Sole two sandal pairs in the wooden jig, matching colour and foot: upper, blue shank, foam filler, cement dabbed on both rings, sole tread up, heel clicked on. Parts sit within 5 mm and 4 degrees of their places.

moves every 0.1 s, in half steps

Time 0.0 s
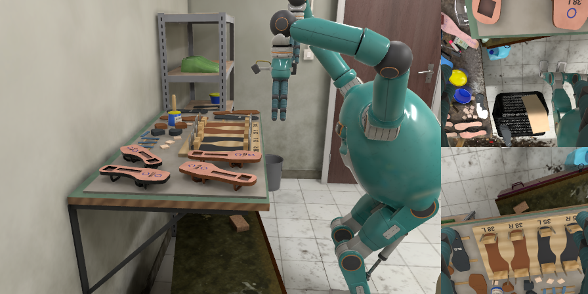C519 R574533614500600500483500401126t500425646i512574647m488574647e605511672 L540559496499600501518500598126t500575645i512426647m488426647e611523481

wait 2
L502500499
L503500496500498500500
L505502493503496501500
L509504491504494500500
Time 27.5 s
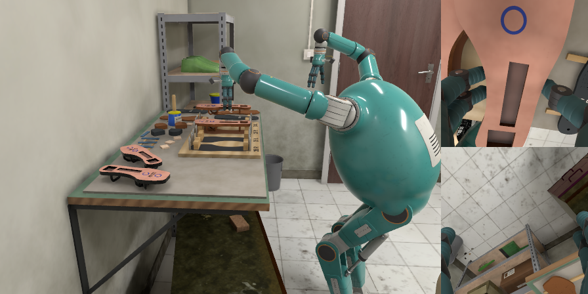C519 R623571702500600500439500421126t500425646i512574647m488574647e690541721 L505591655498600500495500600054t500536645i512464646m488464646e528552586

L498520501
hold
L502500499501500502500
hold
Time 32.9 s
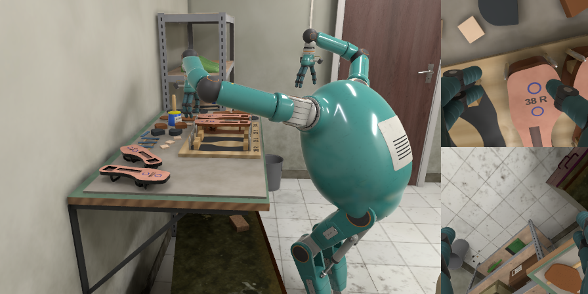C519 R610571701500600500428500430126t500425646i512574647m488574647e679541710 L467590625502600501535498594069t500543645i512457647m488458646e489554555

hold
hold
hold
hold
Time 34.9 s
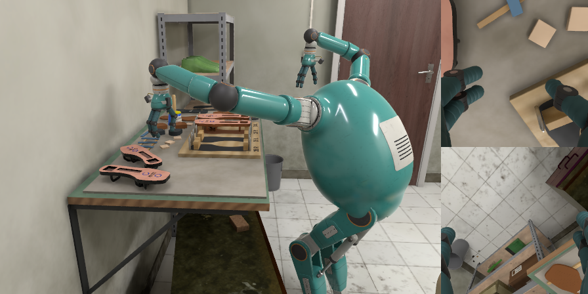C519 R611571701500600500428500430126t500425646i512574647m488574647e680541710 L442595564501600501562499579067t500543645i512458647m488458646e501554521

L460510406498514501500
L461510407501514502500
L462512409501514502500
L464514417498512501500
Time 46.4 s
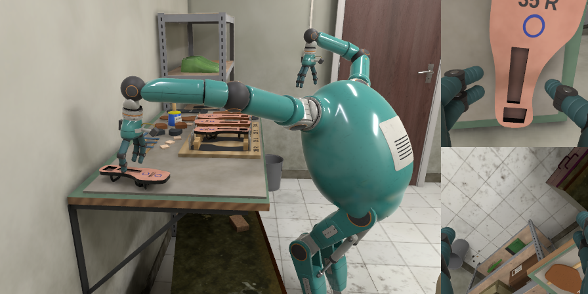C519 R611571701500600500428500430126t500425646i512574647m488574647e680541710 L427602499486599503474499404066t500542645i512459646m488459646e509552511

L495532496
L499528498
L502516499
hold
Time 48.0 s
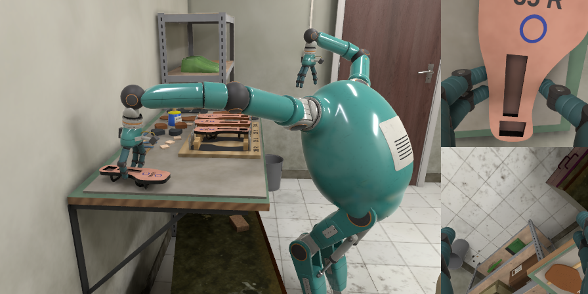C519 R611571701500600500428500430126t500425646i512574647m488574647e680541710 L427607499486599503473499404050t500533645i512466647m488466646e509553511

L500498500
L501486502t500468488i500528492m500527493
L505472504499504498500
L517462514496518497500
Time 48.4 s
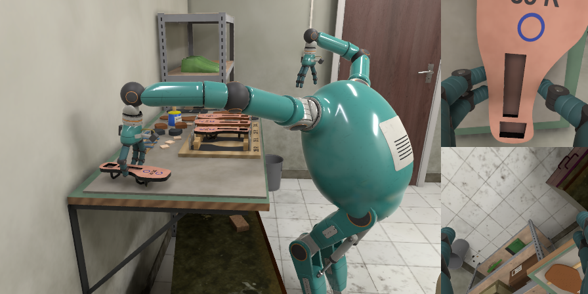C519 R611571701500600500428500430126t500425646i512574647m488574647e680541710 L427604499487599503472499404048t500532645i512466647m488467646e509552511

L530462527495534498500
L542470536495546498500
L548480542494552497500e540482469
L547486545494556497500
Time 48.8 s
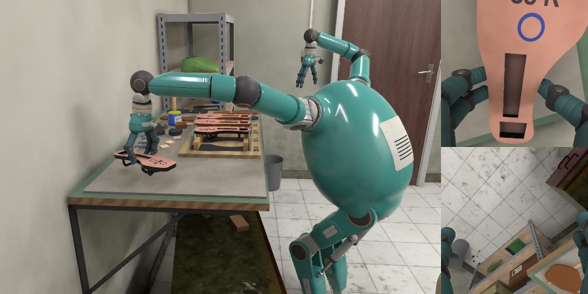C519 R611571701500600500428500430126t500425646i512574647m488574647e680541710 L436598507489599502444496418048t500532645i512466647m488467646e517547505

L547488545495556496500
L549486544495556496500
L549486544495556496500
L547486545496554497500
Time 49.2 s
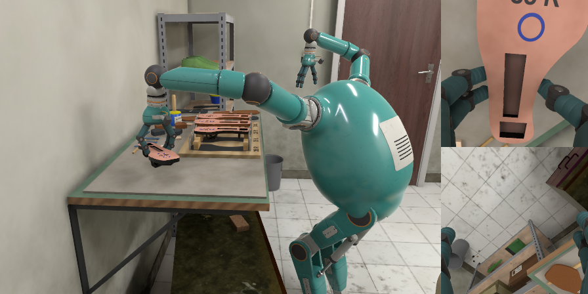C519 R611571701500600500428500430126t500425646i512574647m488574647e680541710 L446595516492600502414494449048t500532645i512466647m488467646e524544501

L547486545498554496500
L549484544497556495500e518502488
L549486544497556495500e514504488
L546486543498556496500e513502491
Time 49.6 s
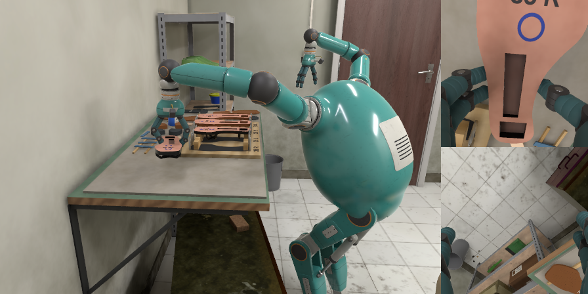C519 R611571701500600500428500430126t500425646i512574647m488574647e680541710 L457592526496600502401496489048t500532645i512466647m488467646e529544498

L546486543500556496500e510500493
L547486545499554494500e506502494
L547486545500554496500e504504495
L547488545500556496500
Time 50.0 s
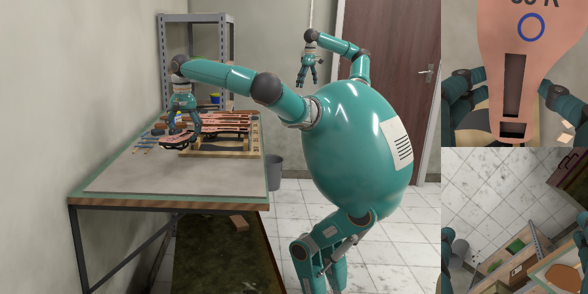C519 R611571701500600500428500430126t500425646i512574647m488574647e680541710 L467589536499600501405499530048t500532645i512466647m488467646e531544497

L549488544500556496500
L549488544502556495500
L547488545502556495500
L546490543502556495500
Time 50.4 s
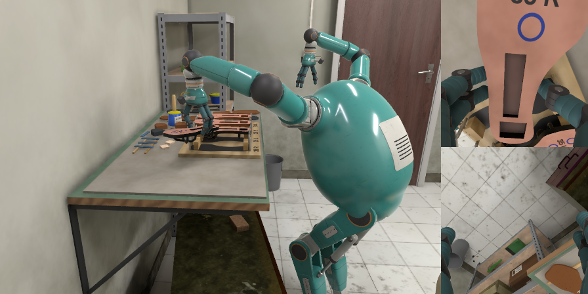C519 R611571701500600500428500430126t500425646i512574647m488574647e680541710 L478586546503600501426501567048t500532645i512466647m488467646e531545496

L547490545502556495500e485514501
L547490545503554494500
L547492545504554495500
L546504543504556495500
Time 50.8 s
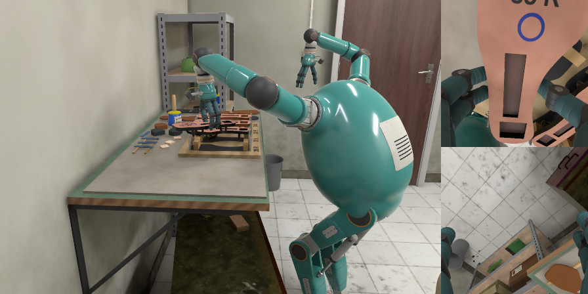C519 R611571701500600500428500430126t500425646i512574647m488574647e680541710 L488584556507600501460502592048t500532645i512466647m488467646e528547497

L546518543504554495500
L543530541504550495500
L537536535504544495500
L524534523504528495500
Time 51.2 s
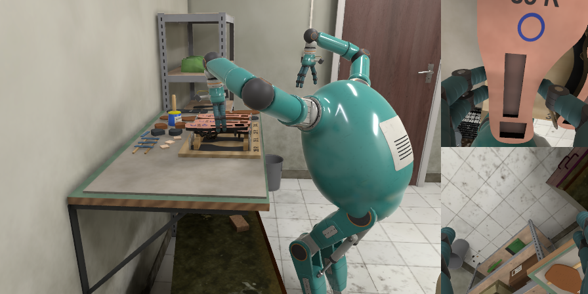C519 R611571701500600500428500430126t500425646i512574647m488574647e680541710 L498590564510599500497500600048t500532645i512466647m488467646e525548498

L513528511503514496500
L505516504
hold
hold
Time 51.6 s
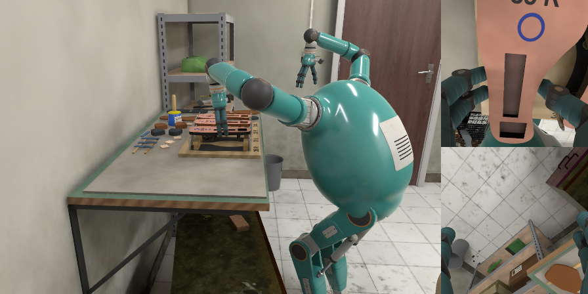C519 R611571701500600500428500430126t500425646i512574647m488574647e680541710 L500594566512599500504499600048t500532645i512466647m488467646e525548498

hold
L501508502499504503500
L502514504497506504500
L502518504
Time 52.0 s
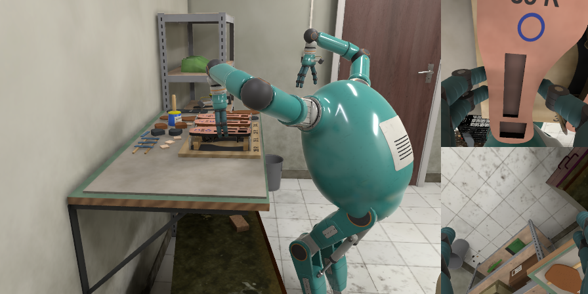C519 R611571701500600500428500430126t500425646i512574647m488574647e680541710 L500596566510599499506500600048t500532645i512466647m488467646e525548499

L502522504e496506500
L501522502
L500522500
L502520499
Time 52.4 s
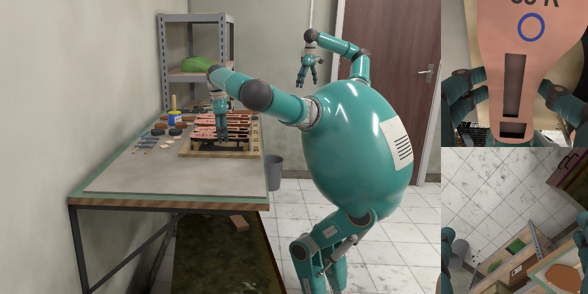C519 R611571701500600500428500430126t500425646i512574647m488574647e680541710 L500601567510599499506500600048t500532645i512466647m488467646e524549498

L500514500
L500508500
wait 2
Lt500476493i500522495m500520495
L500502500t500492498i500508499m500507499
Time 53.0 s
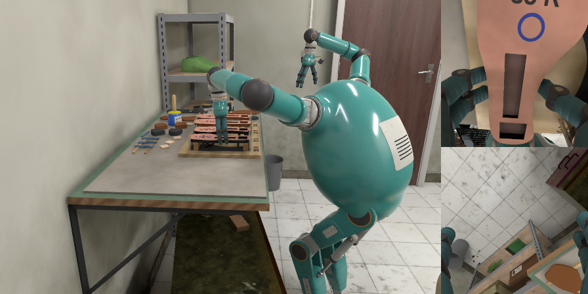C519 R611571701500600500428500430126t500425646i512574647m488574647e680541710 L500602566510599499506501600049t500533645i512466647m488467646e525548498

Lt500501500i500499500m500499500
L498500501t500502500i500498500m500498500
L500488500t500502500i500497500m500497500
L500474500t500503500i500496500m500496500
L500466500t500506500i500496500m500495500
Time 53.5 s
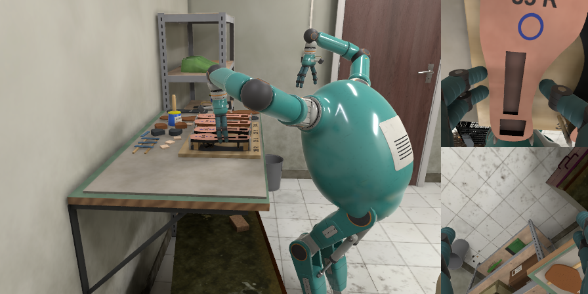C519 R611571701500600500428500430126t500425646i512574647m488574647e680541710 L500599567510599499506500600056t500536645i512463647m488463646e524548498

L500468500t500505501i500498500m500497501
L500480500
hold
hold
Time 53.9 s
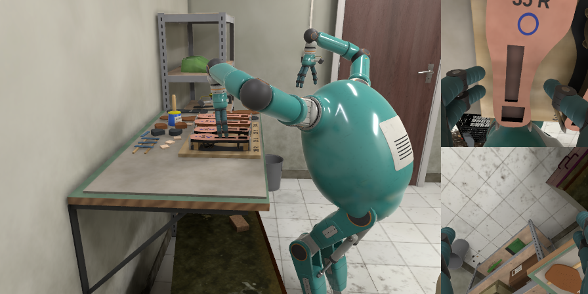C519 R611571701500600500428500430126t500425646i512574647m488574647e680541710 L500595567510599499506500600063t500541646i512461647m488460647e524548499

L500500500
hold
Lt500505501i500495501m500495501
Lt500516503i500484502m500484502
Lt500526501i500475501m500478501
Lt500529498i500475499m500472498
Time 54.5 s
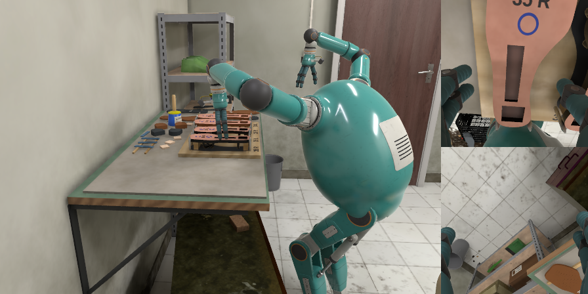C519 R611571701500600500428500430126t500425646i512574647m488574647e680541710 L500595567510599499506500600102t500561648i512441649m488442649e524548499

Lt500518497i500481498
Lt500509498i500489498
hold
hold
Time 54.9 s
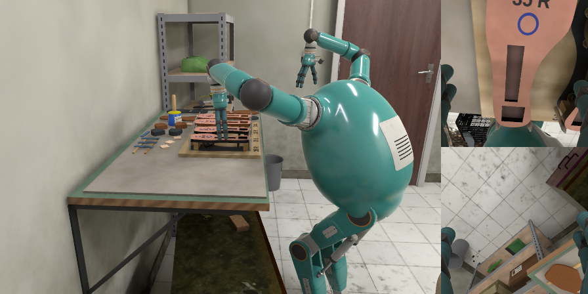C519 R611571701500600500428500430126t500425646i512574647m488574647e680541710 L500595567510599499506500600126t500575646i512427647m488427647e524548499

L494500501500502500500t500495500i500504500m500504500
L486500503t500488500i500512500m500512500
L472500504t500488500m500512500
L460496506501502502500t500490499i500510499m500511499
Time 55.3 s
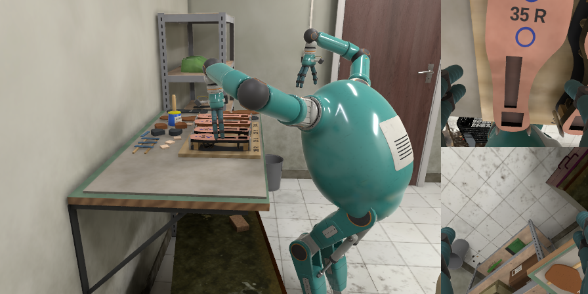C519 R611571701500600500428500430126t500425646i512574647m488574647e680541710 L496595567510599499507500600107t500563646i512438647m488439647e522548500

L447494508501504502500t500493500i500511500m500511500
L433494511499504503500t500495500i500511500m500511500
L419496514500504504500t500495500i500512500m500512500
L407498517500504504500t500494499i500511497m500512496
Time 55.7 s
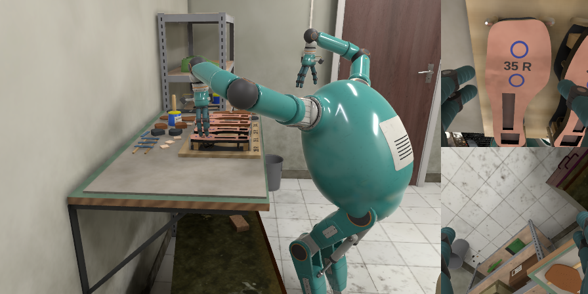C519 R611571701500600500428500430126t500425646i512574647m488574647e680541710 L480593570508600499511500599086t500556646i512452647m488452647e515549506

L399502516500506504500t500492500i500512493m500512492
L396506518503506505500t500491500i500513486m500513485
L398516517503506505500t500491498i500512487m500511488
L398528517501506506500t500491493i500510491m500510492
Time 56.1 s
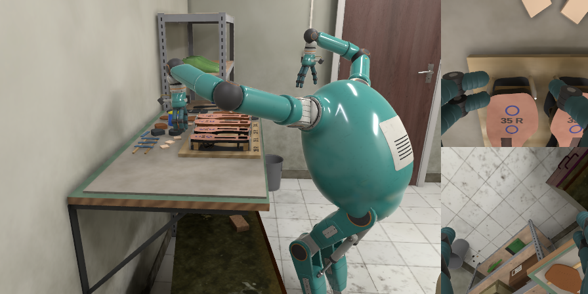C519 R611571701500600500428500430126t500425646i512574647m488574647e680541710 L458596574506600500515499599059t500545644i512469633m488469632e504552517

L399534516499506507500t500491490i500510496m500510497
L400536518501506506500t500488487i500510499m500511499
L403536519501506506500t500489490i500505500m500505500
L407536517t500491494i500505500m500505500e463522575
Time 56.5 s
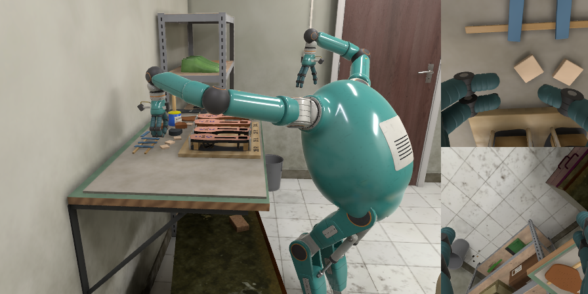C519 R611571701500600500428500430126t500425646i512574647m488574647e680541710 L437604577503600500519499598035t500530630i512478631m488479631e495559530

L416530514500504504500t500494498
L430524513501506506500t500495500i500503500m500502500
L446522509t500493500
L458520507500502504500t500495499m500501499
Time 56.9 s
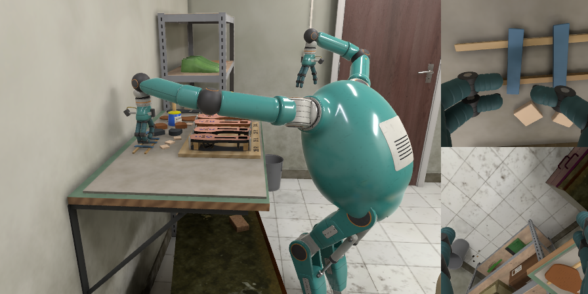C519 R611571701500600500428500430126t500425646i512574647m488574647e680541710 L423610580501600500522499598025t500523630i512481631m488481631e489563546

L473516505t500493497i500504498m500504498
L484510504t500500499i500501500m500501500
Lt500497499i500503499m500503499
L498502501t500500502i500498501m500498501
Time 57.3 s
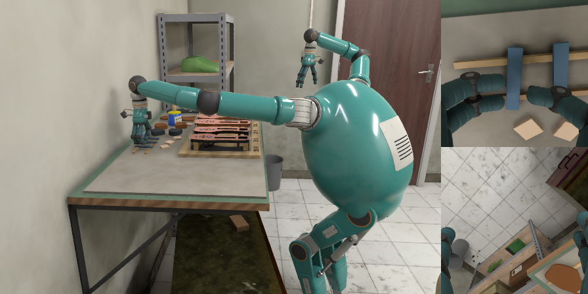C519 R611571701500600500428500430126t500425646i512574647m488574647e680541710 L420612580500600500522500598019t500520628i512483630m488484629e488564551

hold
hold
L502508499
L502516499499498503500
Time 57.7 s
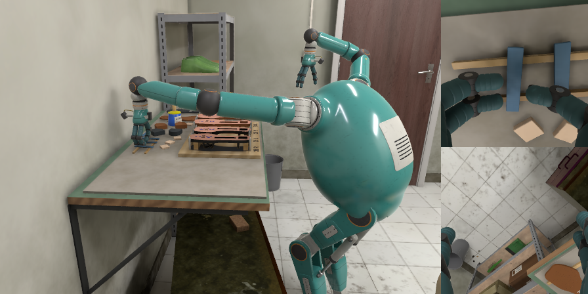C519 R611571701500600500428500430126t500425646i512574647m488574647e680541710 L420613580500600500522500598021t500520630i512481630m488482630e488564550

L502518499
L500516500500500500500
L500510500
hold
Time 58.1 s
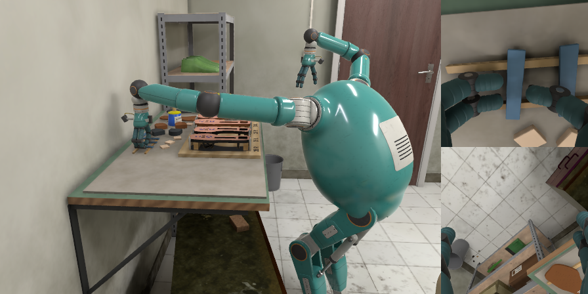C519 R611571701500600500428500430126t500425646i512574647m488574647e680541710 L420616580499600500522500598021t500520630i512481631m488481630e488565548

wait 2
Lt500494500i500505500m500505500
L498502501
Li500505500
L500502500499500498500t500497500i500505500m500505500
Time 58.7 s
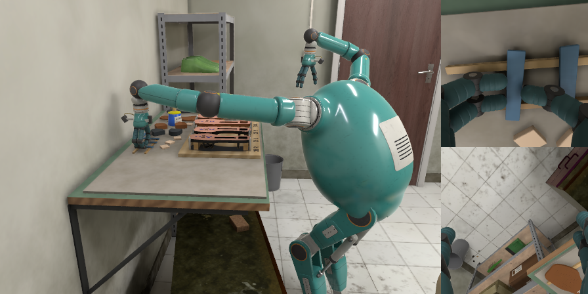C519 R611571701500600500428500430126t500425646i512574647m488574647e680541710 L420616580499600500521500598012t500514630i512486631m488486630e488566549

Lt500502500i500501500m500502500
Lt500500498i500501499m500501499
Lt500498498i500502499m500501499
Li500501499
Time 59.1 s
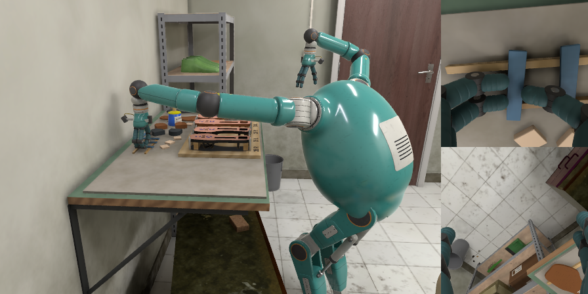C519 R611571701500600500428500430126t500425646i512574647m488574647e680541710 L420616580500600500521500598011t500515629i512487630m488487630e488566549

Lt500497499i500502499m500502499
L500498500
L501488502
L505476502
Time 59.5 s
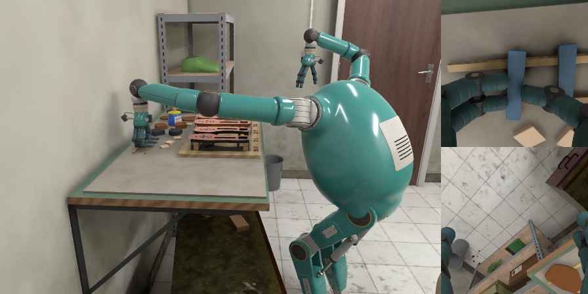C519 R611571701500600500428500430126t500425646i512574647m488574647e680541710 L420615580500600500521500598010t500515629i512487630m488487630e488565549

L526462506t500497499i500503499m500503499
L550452509500498500500t500496498
L576452513500496500500i500504499
L594458517500496500500t500495498m500504499
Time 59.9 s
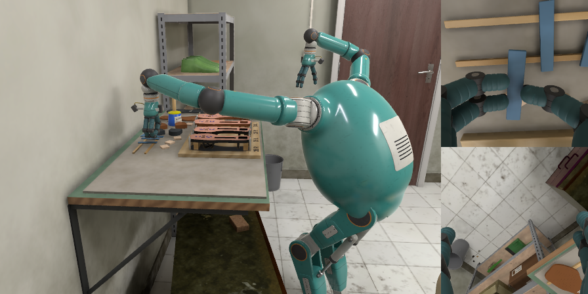C519 R611571701500600500428500430126t500425646i512574647m488574647e680541710 L433605583499600500520501598010t500515629i512487631m488487630e491561540

L599462519500496500500i500504498
L601462518501496497500m500504498
L602462520501496497500i500505498
L602466520499496498500
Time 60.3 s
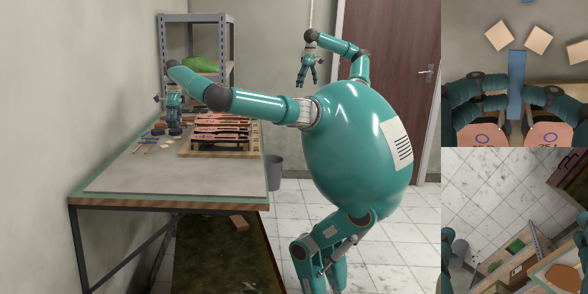C519 R611571701500600500428500430126t500425646i512574647m488574647e680541710 L455596587499600500517500599010t500515630i512487631m488487630e496556528

L603476521499496498500
L605490522501496497500
L605500522501496497500
L605504522501496497500
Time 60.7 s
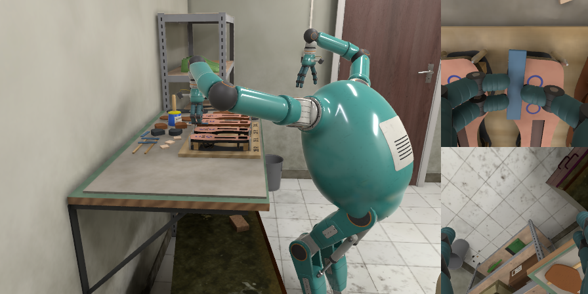C519 R611571701500600500428500430126t500425646i512574647m488574647e680541710 L478595591499600500514501599010t500515630i512488631m488487630e500554522

L606508524501496497500
L604510523501496497500
L595514519499496498500
L579518516500496500500
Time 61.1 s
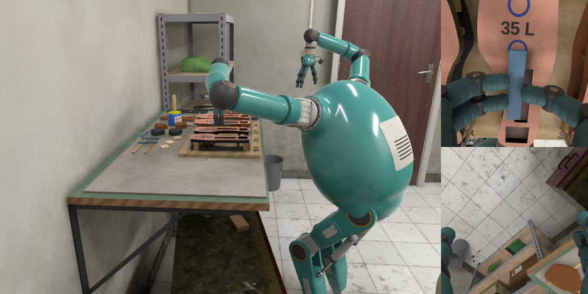C519 R611571701500600500428500430126t500425646i512574647m488574647e680541710 L499597596499600499511501599010t500515630i512488631m488487630e501553522

L550520512
L524520507
L508514502501500497500
hold
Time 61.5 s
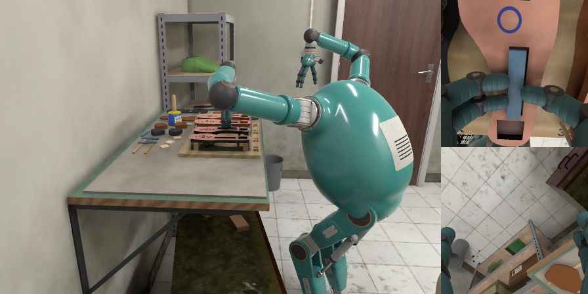C519 R611571701500600500428500430126t500425646i512574647m488574647e680541710 L504600597499600500510500599010t500515630i512488631m488487630e500553523

L500500500
hold
hold
L499502503502500499500
L500506504
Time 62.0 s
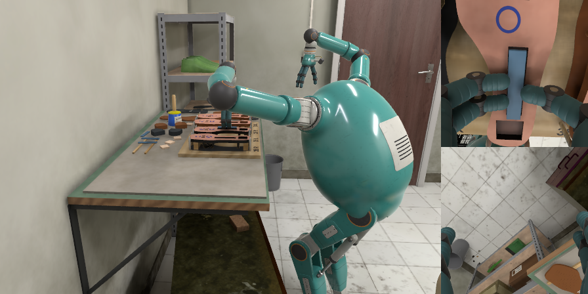C519 R611571701500600500428500430126t500425646i512574647m488574647e680541710 L504601597500600501510499599010t500515630i512488631m488487630e500553523

L501510502
L500512500
L500510500
L500500500
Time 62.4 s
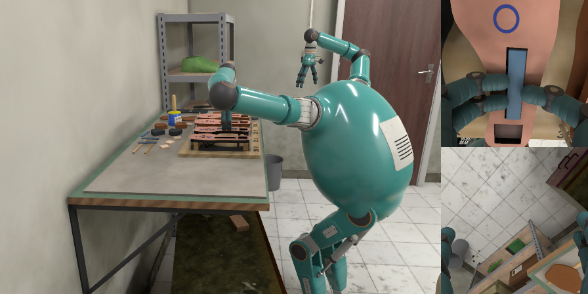C519 R611571701500600500428500430126t500425646i512574647m488574647e680541710 L505602597500600501510499599010t500515630i512487631m488487630e500553522

hold
hold
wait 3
L500500500i500503498
L500496500t500498499i500501499m500501499
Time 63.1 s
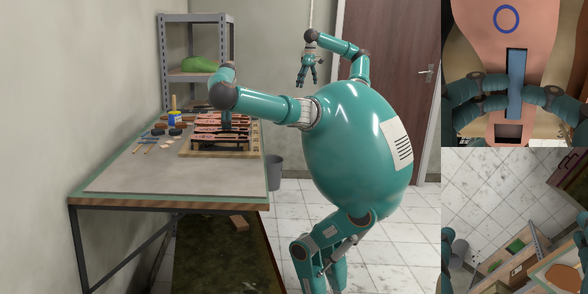C519 R611571701500600500428500430126t500425646i512574647m488574647e680541710 L504602597500600501510499599010t500515630i512487631m488487630e500553523

L497484499t500501500i500499500m500499500
L488472500t500502500i500498500m500498500
L456470499t500504500i500496500m500496500
L421476497500498500500t500505500i500494500m500494500
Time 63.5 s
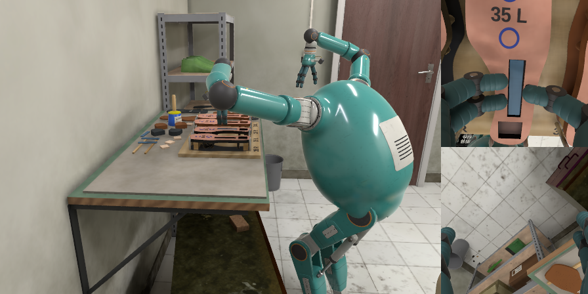C519 R611571701500600500428500430126t500425646i512574647m488574647e680541710 L498596597500600501510499599015t500517630i512485631m488485630e500553523

L400484495500496500500
L392488495
L390492494500498500500
L390496494
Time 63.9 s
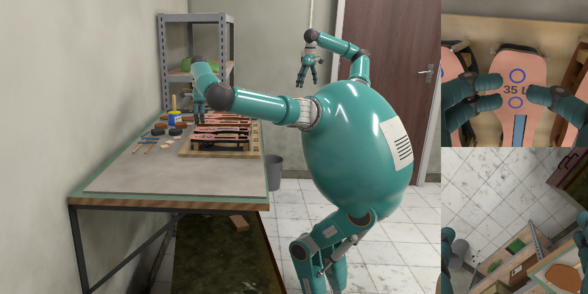C519 R611571701500600500428500430126t500425646i512574647m488574647e680541710 L474594596501600501508499600022t500520630i512481631m488481630e498555526

L390508494501496502500
L392520495
L395530496499498503500
L395536496499498503500e479514545
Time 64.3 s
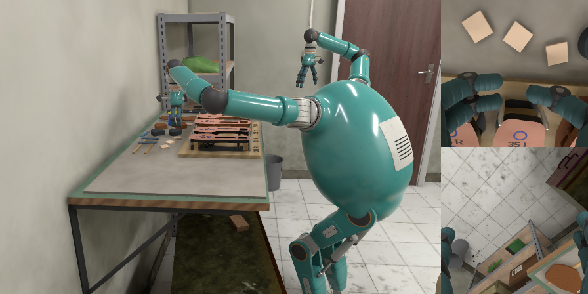C519 R611571701500600500428500430126t500425646i512574647m488574647e680541710 L451599595501600501506499600022t500520630i512481631m488481630e493559534

L393540497499496503500
L396536497
L403536498501498502500
L410534499
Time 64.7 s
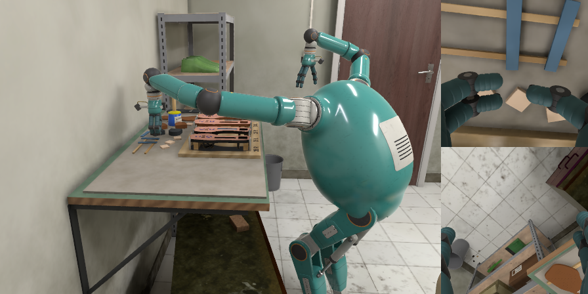C519 R611571701500600500428500430126t500425646i512574647m488574647e680541710 L430607594501600501503499600022t500520630i512481631m488481630e489563547

L431530499
L456524499499498503500
L478514501
hold
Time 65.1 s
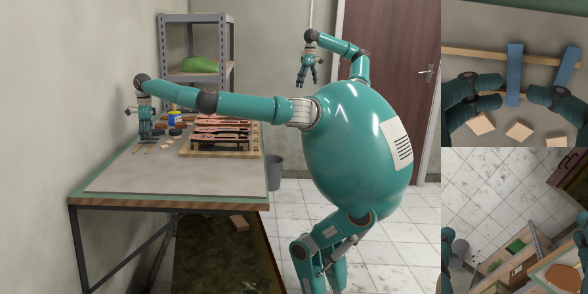C519 R611571701500600500428500430126t500425646i512574647m488574647e680541710 L422612594501600501502499600022t500520630i512481631m488481630e487566559

L498500501
hold
hold
L497506499499500503500
L498516496
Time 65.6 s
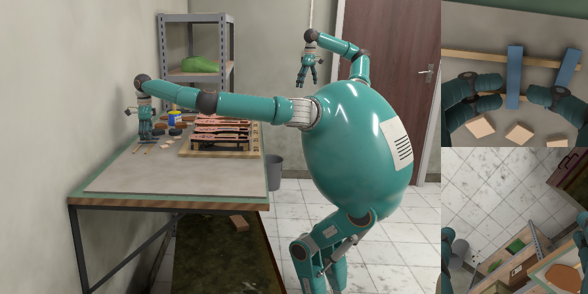C519 R611571701500600500428500430126t500425646i512574647m488574647e680541710 L421613593499600500503500600022t500520630i512481631m488481630e487566559

L499520498499500503500
L500518500
L500512500
hold
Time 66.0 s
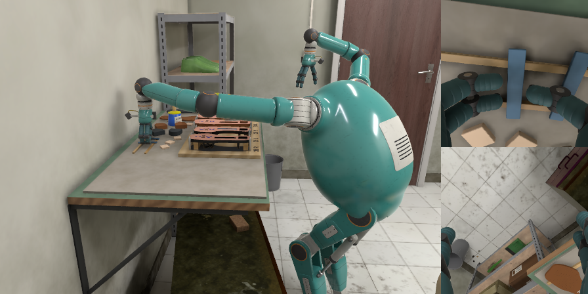C519 R611571701500600500428500430126t500425646i512574647m488574647e680541710 L421616593498600500503500600022t500520630i512481631m488481630e487567557

hold
L500500500499502498500t500496500i500503500m500502500
L498502501t500493500i500505500m500505500
L498502501499500498500t500494500i500505500
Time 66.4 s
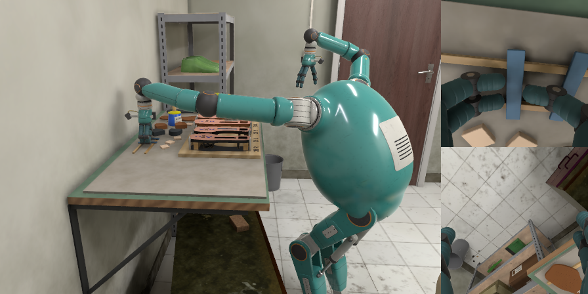C519 R611571701500600500428500430126t500425646i512574647m488574647e680541710 L421616593499600500503500600014t500515630i512484631m488484631e487568558

L500500500i500505500m500505500
Lt500497500i500505500m500505500
Lt500502500i500501500m500505500
Lt500500498i500501499m500501499
